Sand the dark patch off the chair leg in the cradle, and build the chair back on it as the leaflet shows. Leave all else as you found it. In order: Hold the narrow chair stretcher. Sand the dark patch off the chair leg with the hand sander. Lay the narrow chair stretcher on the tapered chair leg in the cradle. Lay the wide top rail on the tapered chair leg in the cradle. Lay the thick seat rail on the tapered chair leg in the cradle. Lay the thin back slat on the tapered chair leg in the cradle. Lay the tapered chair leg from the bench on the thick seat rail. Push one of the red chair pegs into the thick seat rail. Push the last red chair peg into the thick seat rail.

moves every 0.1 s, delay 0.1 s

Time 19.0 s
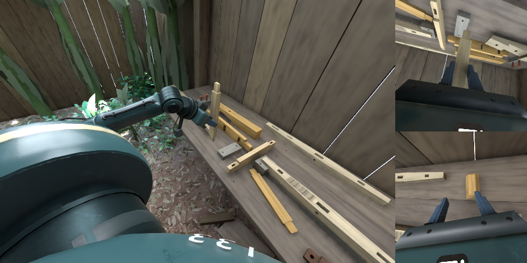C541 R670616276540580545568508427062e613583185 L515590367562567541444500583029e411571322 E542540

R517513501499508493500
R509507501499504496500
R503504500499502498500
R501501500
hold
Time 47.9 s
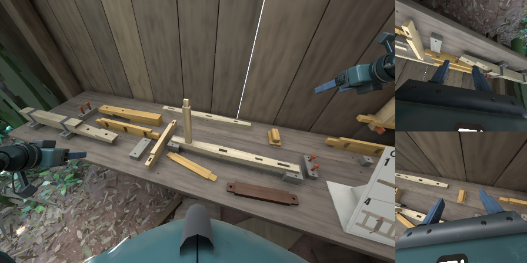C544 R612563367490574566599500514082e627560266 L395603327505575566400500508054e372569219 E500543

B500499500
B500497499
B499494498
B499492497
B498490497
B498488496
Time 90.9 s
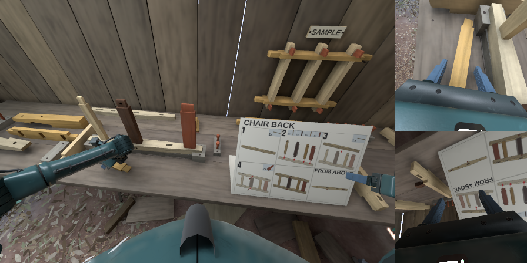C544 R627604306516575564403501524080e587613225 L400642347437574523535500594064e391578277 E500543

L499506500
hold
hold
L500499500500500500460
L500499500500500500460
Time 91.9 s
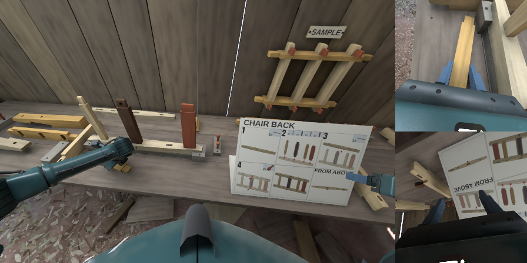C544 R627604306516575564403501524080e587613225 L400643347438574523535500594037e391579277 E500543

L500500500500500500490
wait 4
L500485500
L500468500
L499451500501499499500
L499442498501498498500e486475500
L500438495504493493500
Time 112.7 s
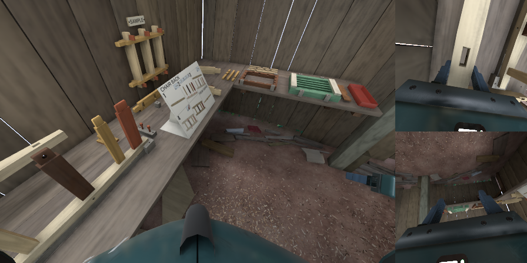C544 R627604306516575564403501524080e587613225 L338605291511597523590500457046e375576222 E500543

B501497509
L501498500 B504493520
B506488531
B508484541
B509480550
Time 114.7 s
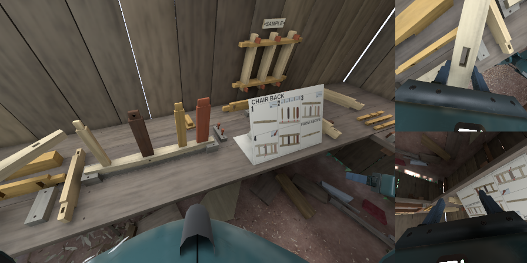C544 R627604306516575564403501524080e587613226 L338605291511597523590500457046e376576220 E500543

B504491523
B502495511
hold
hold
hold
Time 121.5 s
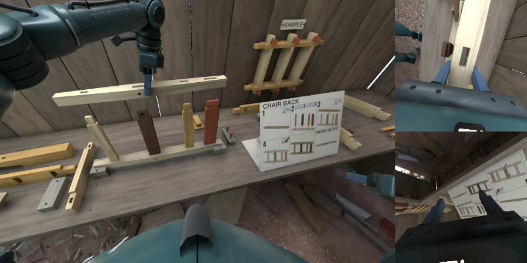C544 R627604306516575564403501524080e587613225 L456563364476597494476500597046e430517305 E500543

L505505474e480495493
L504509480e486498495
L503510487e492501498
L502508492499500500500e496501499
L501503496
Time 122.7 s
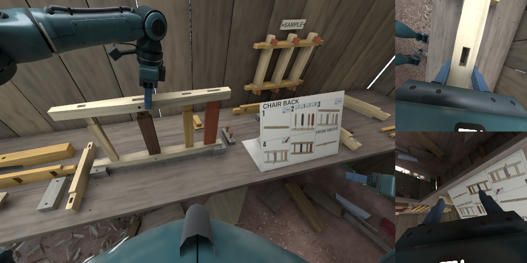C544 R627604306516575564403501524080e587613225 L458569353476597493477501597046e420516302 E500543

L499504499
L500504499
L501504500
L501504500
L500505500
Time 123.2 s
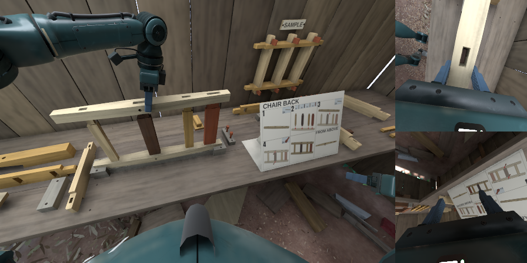C544 R627604306516575564403501524080e587613225 L458571353476597493477501597046e419517302 E500543

L499505500
L500505500
L500504500
L500504500
L500504499500501500500
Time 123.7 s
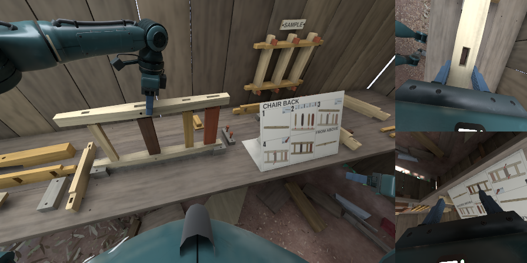C544 R627604306516575564403501524080e587613225 L458575353476597493476501597046e419519303 E500543

L500505499
L500505500
L500505500
L500505500
L501505500
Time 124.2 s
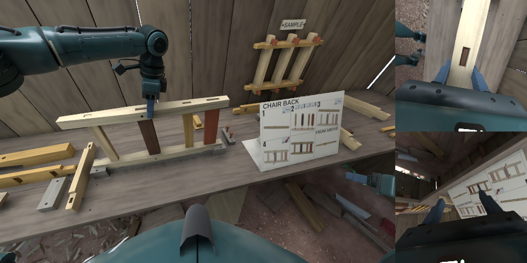C544 R627604306516575564403501524080e587613225 L458578353475597493477501597046e419520303 E500543

L500506500
L500499501500500500500
L500499500
hold
hold
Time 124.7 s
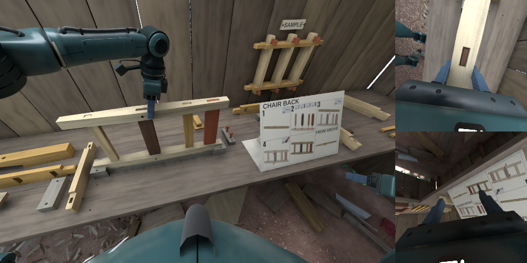C544 R627604305516575564403501524080e587613224 L458578353475597493476501597046e419520303 E500543

hold
hold
R499500500500499499462 L499499500500501500520
R494499502501492495500 L499500500
R486499505502484490500 L500499500500500499500
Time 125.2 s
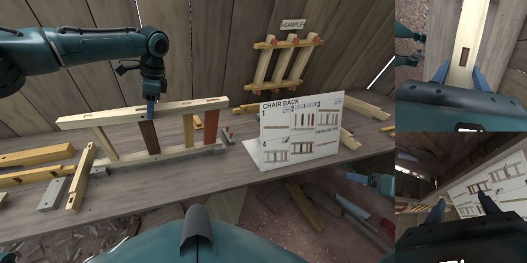C544 R626604306515574565402504519067e587613224 L458578353475597494477500597061e419520303 E500543

R478499508504476485500 L501492500
R473499510505470481500 L502481500
R470499511505467480500 L503468501
R469498511505466479500 L503461501500500499460
R469498510506466479500 L499473503501500494460
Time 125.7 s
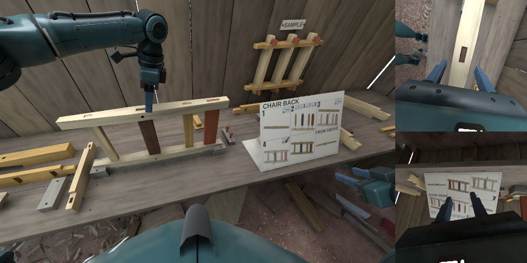C544 R611603311499566575412536468042e587611214 L459566353477597494477501597063e420516302 E500543

R469499509506466478500 L493489506503500488460e481497492
R469499509506467477500 L487498509504499482460
R469499509507468476500 L485498510505499477460
R470499509509469475500 L484497511506499474464
R471499509511471475500 L483496511507500474500
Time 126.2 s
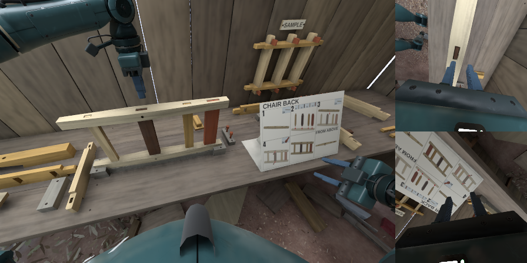C544 R595603316479561577467570436042e594606210 L453562357511599502476501597018e404520296 E500543

R472499508512472474500 L485496510506500477500
R472500508512472473500e517489498 L488496509504499481500
R472500508512472473500 L492497506503499486500
R472500508512471474500 L494498504502500491500
R473500508512472474500 L497499502501500495500
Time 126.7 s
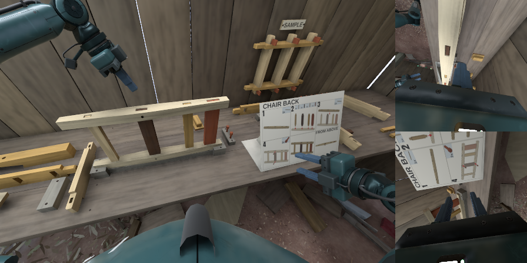C544 R579603321466557575537581455042e603601211 L447560361542590510476501597000e393527290 E500543

R473500508512473474500
R473499508513474473500
R474500507514474472500
R474500508515474472500
R474500508515475472500
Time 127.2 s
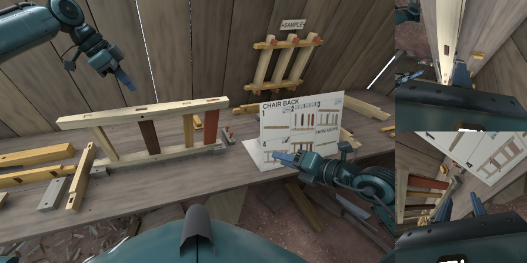C544 R566603325459558570581559499042e612595218 L447560362543590510475501597000e393528289 E500543

R474500508515476472500e519484528
R475501509515475472500e517484531
R480503512514475472500
R485504516513476471500
R489505520513477470500
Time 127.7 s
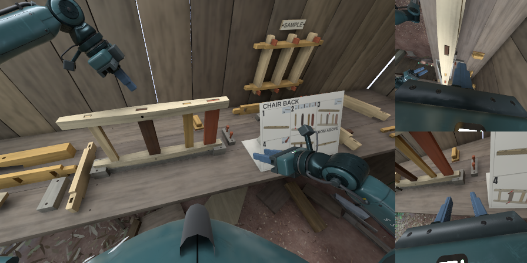C544 R554604330458561567587506549042e621588234 L447560362543590510475501597000e393528289 E500543

R493506523513477470500
R495507525513477470500
R495508525512477470500
R495507526512476470500
R495507526513476470500
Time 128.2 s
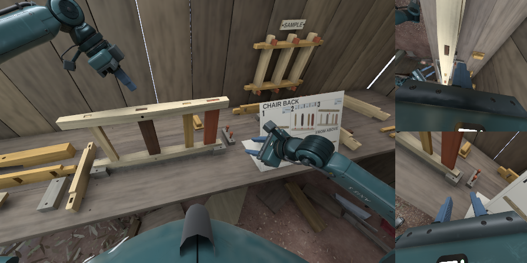C544 R550607343465567565546452575042e620585253 L447560362543590510475501597000e393528289 E500543

R495507525513477470500
R495506525513477470500
R495506526512477469500
R495507527511477468500
R496507527509478467500
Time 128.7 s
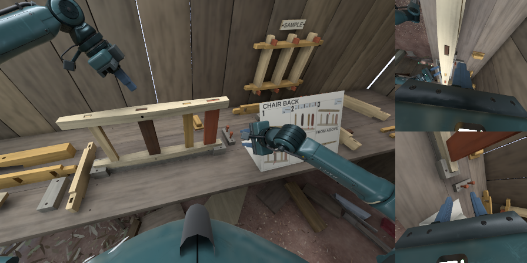C544 R547611357474569568478428565042e615583267 L447560362543590510475501597000e393528289 E500543

R497507527508479466500
R496506526507480466500
R496506527506480466500
R496506527506480466500
R497506526506481467500
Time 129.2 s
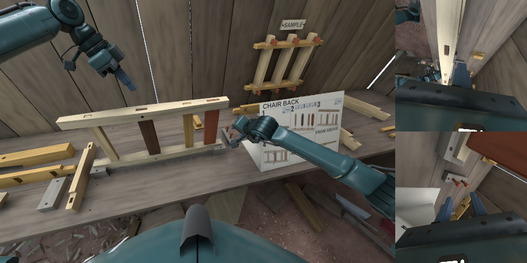C544 R544615374493570571414460531042e604579285 L447560362543590510475501597000e393528289 E500543

R497505524506482470500
R497503520505485475500
R497502515504489481500
R498501509502493488500
R499501504501497494500
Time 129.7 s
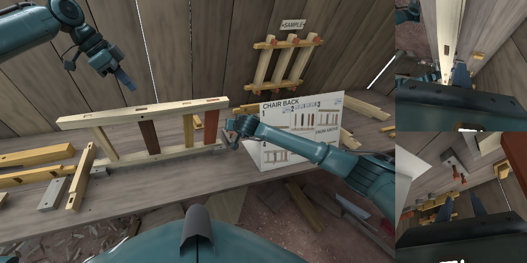C544 R542617383503565576400498505042e598575293 L447560362543590510475501597000e393528289 E500543

R500500502501499498500
hold
hold
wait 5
R500512501
R499523501499500500500
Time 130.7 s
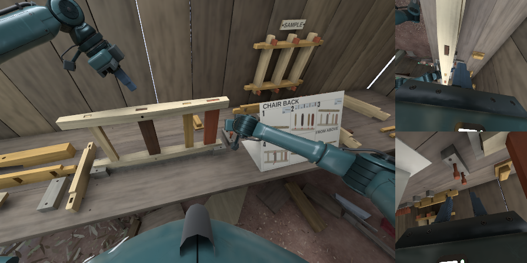C544 R542617384503564577400500505042e597575293 L447560362543590510475501597000e393528289 E500543

R499528502e494505501
R500525504e495497505 L500500501
R500519504e496493506
R500513503e497494505
R501506501e499497503
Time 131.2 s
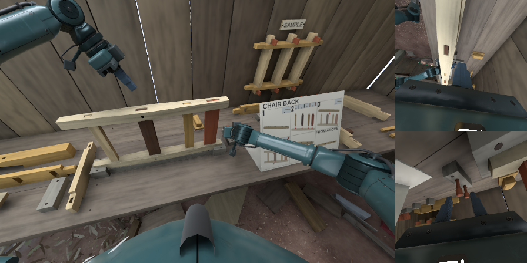C544 R542630385504565576400500505042e594576294 L447560362543590510475501597000e393528290 E500543

hold
R500500500
R500500500500500500460
R500500500500500500460
R500500500500500500462
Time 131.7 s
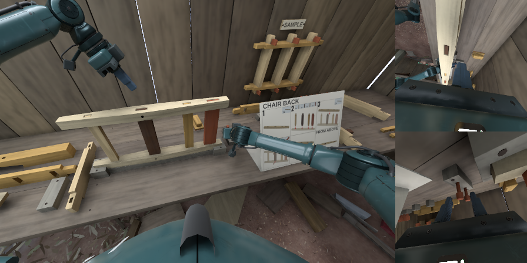C544 R542631385503565576400500505033e594575295 L447560362543590510475501597000e393528290 E500543

hold
hold
hold
hold
hold
R500495500
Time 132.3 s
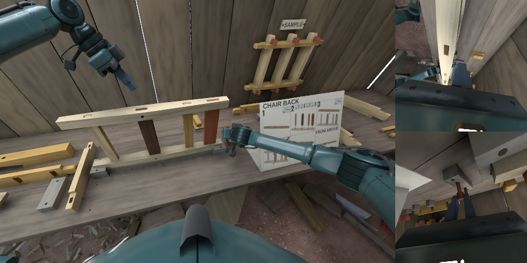C544 R542631385504564576400500505014e594575295 L447560362543590510475501597000e393528290 E500543

R500488500
R500481500
R500479500
R500480500
R501484498
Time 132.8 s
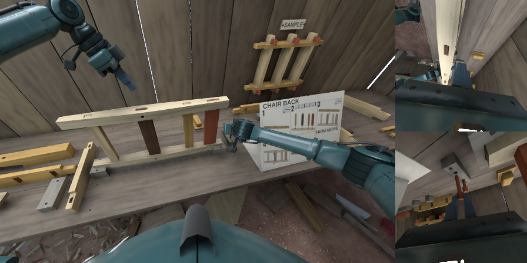C544 R542622385503565576400500504014e596571296 L447560362543590510475501597000e393528290 E500543

R500487489
R500488478
R500487462
R501485450500501502500
R501476452499504508500
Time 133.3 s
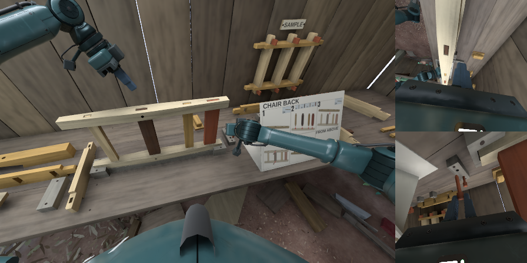C544 R543614370503564577400499505014e605569290 L447560362543590510475501597000e393528290 E500543

R501465459499508516500
R500457473499512523500
R500453483499515528500
R501452489498515530500
R501451489498515530500
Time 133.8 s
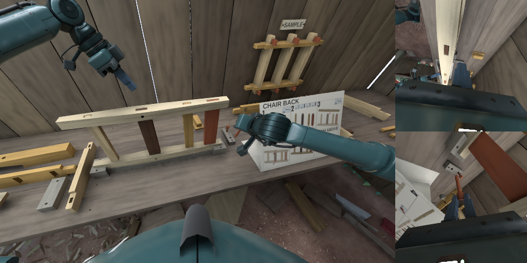C544 R543592356492565576413459526014e615564283 L447560362543590510475501597000e393528290 E500543

R500450489498515529500
R500451489497515529500
R501451489495515529500
R500452489494514529500
R493459488493514528500
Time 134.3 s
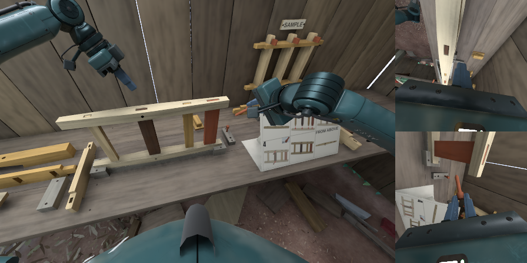C544 R544565350478563575456425550014e619558280 L447560362543590510475501597000e393528290 E500543

R483466488492514528500
R469479488491514528500
R458489488490514528500
R451497488489514527500
R447499487488514528500
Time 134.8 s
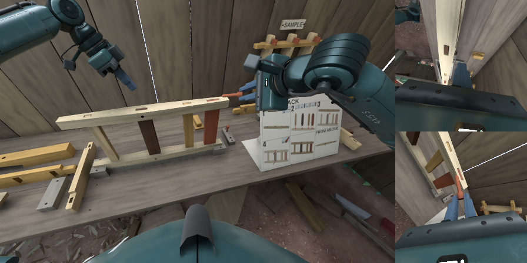C544 R529555344467562571506426567014e612559288 L447560362543590510475501597000e393528290 E500543

R446500487488514528500
R446500486487514528500
R446500486486513527500
R447500487485513526500
R446500486483514525500
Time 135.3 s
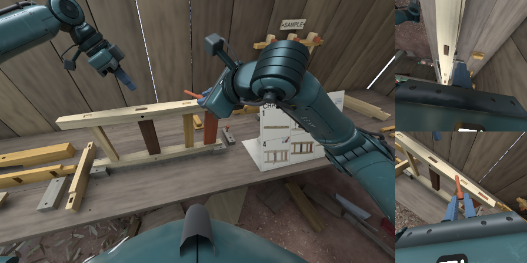C544 R500555336454559566555460574014e588567302 L447560362543590510475501597000e393528290 E500543

R447499486482513524500
R447500486482512524500e455504506
R447501486481512524500e459502503
R450503487481513524500e466502501
R455509489481513524500e469512494
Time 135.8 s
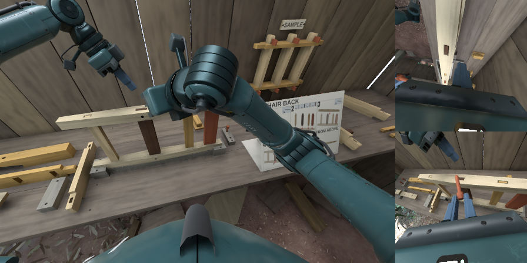C544 R472555329443558558578515561014e561572306 L447560362543590510475501597000e393528290 E500543

R467521494480513523500
R479533499478512522500
R490538502480510519500
R496537503483509516500 L501500500
R499527503488506511500
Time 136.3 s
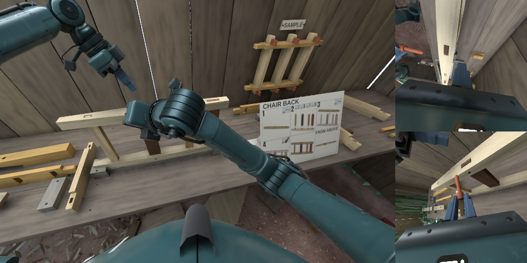C544 R459570327434555551573562529014e551587297 L447560362543590510475501597000e393528289 E500543

R500519503492504507500
R500510502496502503500
R500504500
hold
R500500500500500500500
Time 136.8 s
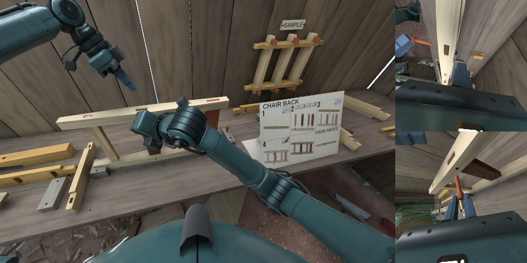C544 R458577328432554549569571518014e553595291 L447560362543590510475501597000e393528290 E500543

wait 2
R501501508499501500500 L500506499
R501501514498502500500 L501512498
R501500511 L501518498e496503497
L501521497501501500500
L501522496
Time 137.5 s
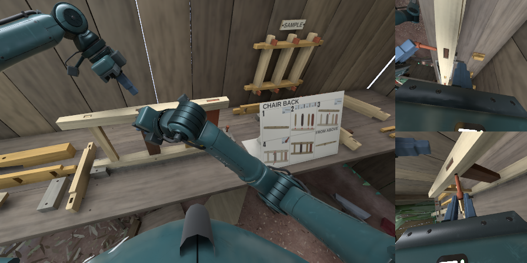C544 R459577332432555549569571515014e553594292 L448566361543590510476501597000e391530288 E500543

R500500500 L501523496
L501519496500500501500
L501513496
hold
L500502499
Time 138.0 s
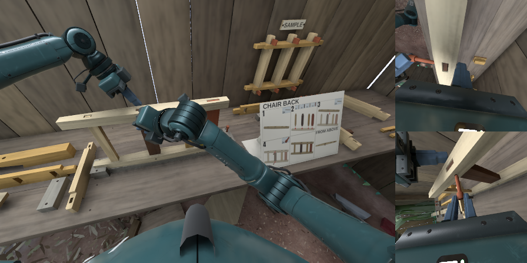C544 R459577332432555549569571515014e553594292 L448575359542590511476500597000e389533287 E500543

hold
hold
R499501501
R498502502 L499500500
R496502503 L499501501
R496502502
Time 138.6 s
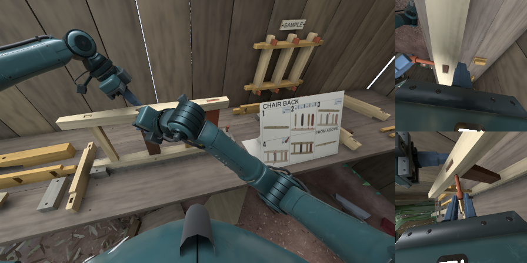C544 R458578332432555549569571515014e552594292 L448576359542590511476500597000e389533287 E500543

R497502502 L500500500
R498501503
R499500505
R500499506
R500499506
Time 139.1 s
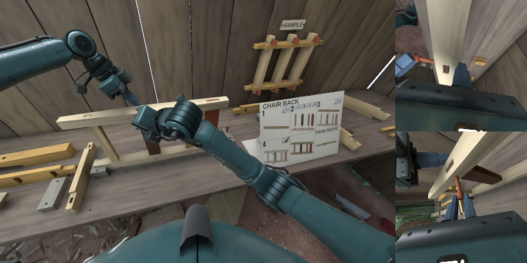C544 R457578334432555548569571515014e552593292 L448576359542590511476499597000e389533287 E500543

R500499507
R499500508
R499500509
R499500510 L501501497499500499500
R499500511 L501501496
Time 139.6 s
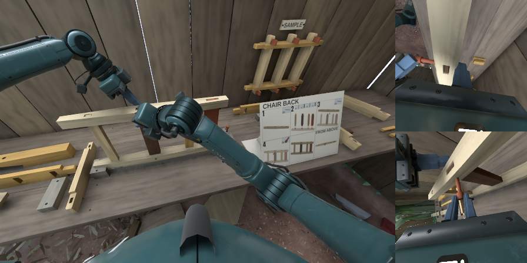C544 R456578336432555548569571515014e551592293 L448575360542590512475499597000e389533287 E500543

R499500510
R499500510 L501501496499501500500
R499500511
R499500511
R499500511 L501501496
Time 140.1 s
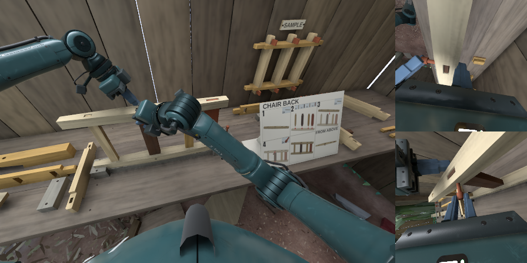C544 R456578339432555548569571515014e551591294 L448575359543590512475499597000e389533287 E500543

R499500511
R500500510 L501501495
R500500510
R499500511 L501501495
R499500511
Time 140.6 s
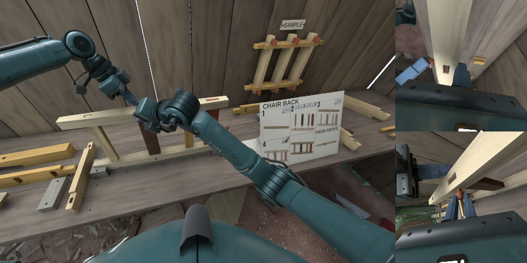C544 R455578342432556547569571515014e550590295 L448575359543590512475499597000e388533287 E500543

R500500511 L501501495
R500500511
R500500511 L501501495
R500500513 L502501493
R500500514
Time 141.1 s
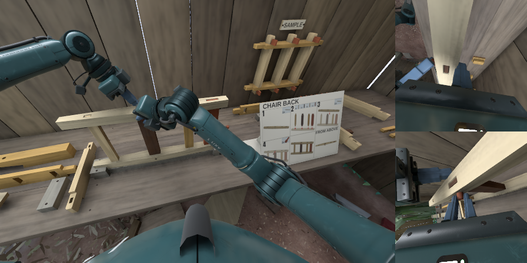C544 R454578344431556547568571516015e549589295 L448575359542590513475498597000e388533286 E500543

R501500499500501500500 L500500500499500500500
R502500498501502500500 L501501500498501500500
L500500500
hold
hold
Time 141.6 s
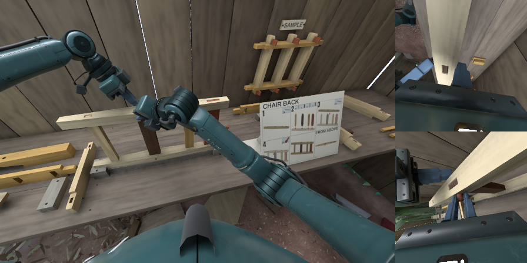C544 R454578344432555548569571515014e549589295 L448576359542590512475499597000e389534287 E500543

hold
R502500500501501500527 L500500502499501500500
R502499499 L499498504
R502498494 L497485505
R503495488 L495468504
R506487475 L494451500
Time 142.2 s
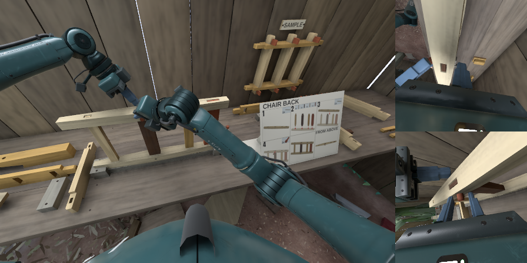C544 R455577343432555549569571515041e550590295 L447571361543590511476500597000e390531288 E500543

R508481464499499501500 L494442495500500500540e504476498
R507485461497496506500 L493445492500500500540e503476496
R505494462495491512500 L491456490500500500540e501482495
R506498453492486519500 L487476485500500500540e492493490
R509497444490483525500 L483495478500500500540e481502481
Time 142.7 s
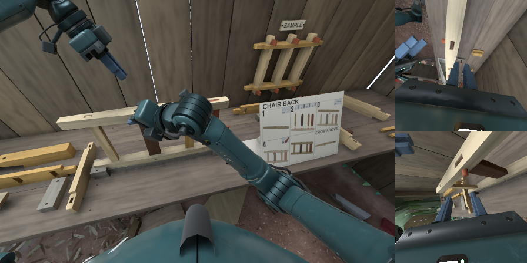C544 R459571324422548540558580517041e556598288 L443545357543590511476499597021e390522285 E500543

R517495449489483528500 L476505467500500500540e472507471
R528493463487486529500 L471507458500500500540
R542492484486491531500 L468507454500500500540
R551492502485496531500 L468507454499500500540
R558492513483499531500e533510446 L468508454499500500540
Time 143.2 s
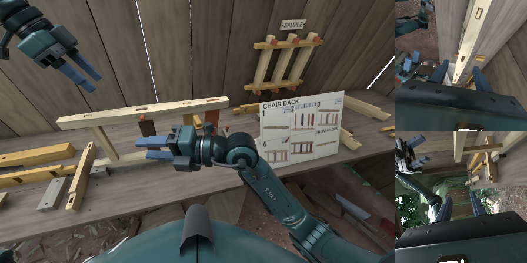C544 R474568305401505513506600504041e579612261 L429547337543590512476499597066e375528265 E500543

R561492517482501531500e514511445 L467508453499500500540
R561493519481504530500e499510447 L467507453
R561494520480507528500e492508450 L469507456
R561496520478511524500e492505454 L475506464
R560498521476514522500e495501457 L482504474
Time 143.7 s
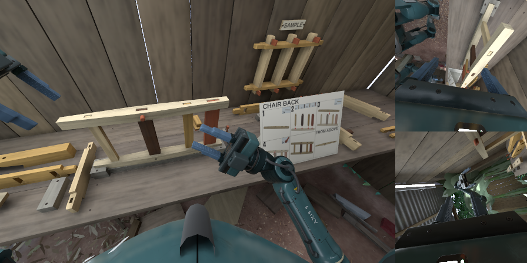C544 R503564313410463523458587476041e581616239 L414551314543590511475500597106e367536245 E500543

R561499521475516521500e498498461 L490502486
R560500521475516520500e502495466
R558503522475516520500
R551508523474516518500
R537518527473515515500
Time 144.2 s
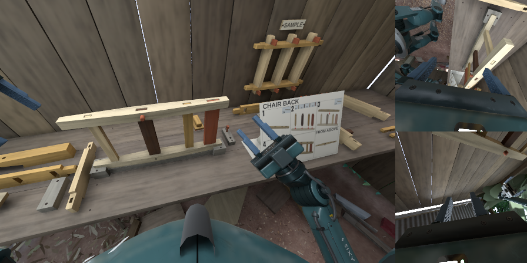C544 R535564323438454564423550461041e583614220 L409552307543590511476500597110e366539238 E500543

R522527530473515512500
R510536533472515509500e565466537
R502542534471515505500
R499549535468515501500
R499549533467513499500
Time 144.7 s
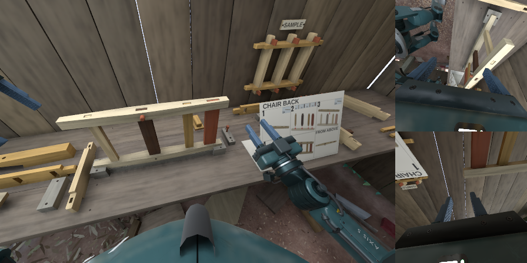C544 R544578339466485593406514468041e610600232 L409552307543590510476500597110e366538238 E500543

R498550532466511499500
R496548530466510498500
R495546530466509498500e477499554
R495544532467509498500e472497553
R496536540476506499500
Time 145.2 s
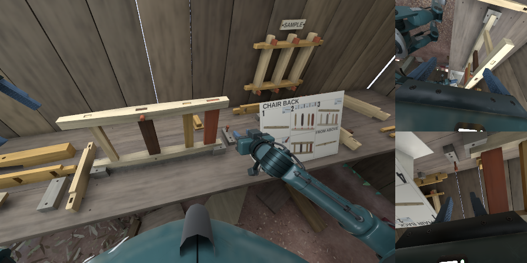C544 R542604357487544589401502484041e605597262 L409552307543590511476500597110e367538238 E500543

R497524552487503500500
R499516556495501500500
R500510550
R501507538
R501504525
